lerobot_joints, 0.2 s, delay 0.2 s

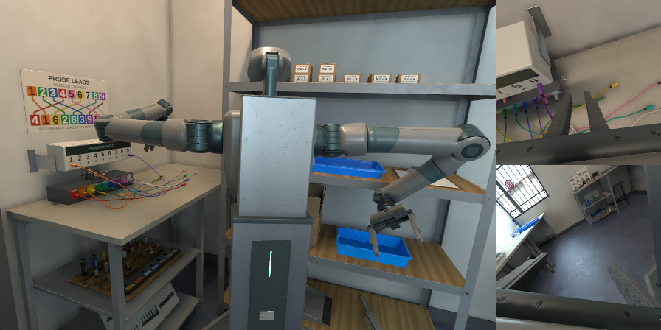R joints 69 111 -134 136 -84 93 -101, -117 -428 819, -89 31 -33, 45 66 -60, 128. L joints 86 69 -71 103 -118 104 -97, 610 580 1003, 27 41 -87, 83 -55 0, 27. Torso joints 622. Base. Camera -889 128 1235, 98 -7 -20, -6 -100 4
{"right_j1.pos": 69.4, "right_j2.pos": 110.6, "right_j3.pos": -134.4, "right_j4.pos": 136.2, "right_j5.pos": -83.7, "right_j6.pos": 93.3, "right_j7.pos": -101.2, "right_grip.pos": 100, "left_j1.pos": 86.5, "left_j2.pos": 69.2, "left_j3.pos": -70.8, "left_j4.pos": 103.0, "left_j5.pos": -117.7, "left_j6.pos": 103.9, "left_j7.pos": -97.3, "left_grip.pos": 21, "t1.pos": 622.4, "forward.pos": 0.0, "left.pos": 0.0, "turn_left.pos": 0.0}

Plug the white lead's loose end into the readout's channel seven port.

{"right_j1.pos": 69.4, "right_j2.pos": 110.7, "right_j3.pos": -134.4, "right_j4.pos": 136.3, "right_j5.pos": -83.7, "right_j6.pos": 93.3, "right_j7.pos": -101.2, "right_grip.pos": 100, "left_j1.pos": 85.7, "left_j2.pos": 62.4, "left_j3.pos": -74.1, "left_j4.pos": 98.9, "left_j5.pos": -118.5, "left_j6.pos": 92.9, "left_j7.pos": -109.8, "left_grip.pos": 21, "t1.pos": 622.1, "forward.pos": -0.1, "left.pos": 0.0, "turn_left.pos": 0.0}
